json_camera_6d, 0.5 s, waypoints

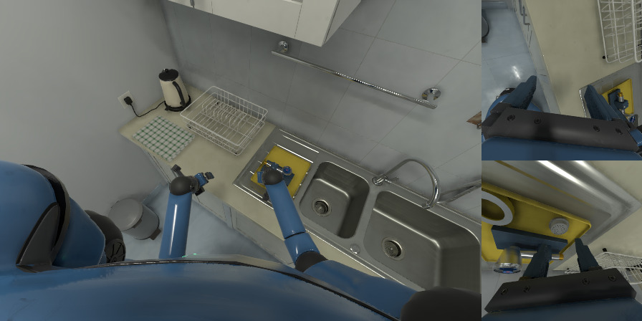R 121 74 951, -1 1 100, -100 2 -1, 51. L -175 98 855, 9 4 99, 82 -56 -5, 94. Base. Camera 1757, 0 -54 -84
{"right": {"position": [0.121, 0.074, 0.951], "rotation": [0.023, 1.000, -0.011, -1.000, 0.022, -0.013], "gripper": 0.051}, "left": {"position": [-0.175, 0.098, 0.855], "rotation": [-0.559, -0.824, 0.087, 0.824, -0.565, -0.055], "gripper": 0.094}, "base": [0.000, 0.000, 0.000]}

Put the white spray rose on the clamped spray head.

{"right": {"position": [0.120, 0.092, 0.976], "rotation": [0.023, 1.000, -0.011, -1.000, 0.022, -0.013], "gripper": 0.051}, "left": {"position": [-0.175, 0.098, 0.855], "rotation": [-0.559, -0.824, 0.087, 0.824, -0.565, -0.055], "gripper": 0.094}, "base": [0.000, 0.000, 0.000]}
